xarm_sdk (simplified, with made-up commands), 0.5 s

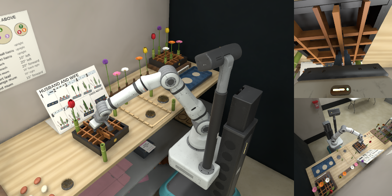R 509 445 72, 46 4 -89, -9 100 0, 7. Base. Camera -425 988 1034, 56 -59 -58, -74 -67 -2
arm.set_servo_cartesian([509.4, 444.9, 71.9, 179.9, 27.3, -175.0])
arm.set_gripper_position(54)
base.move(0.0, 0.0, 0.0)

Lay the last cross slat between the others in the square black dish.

arm.set_servo_cartesian([507.9, 445.9, 57.4, 179.9, 28.8, -175.2])
arm.set_gripper_position(0)
base.move(0.1, 0.0, 0.0)
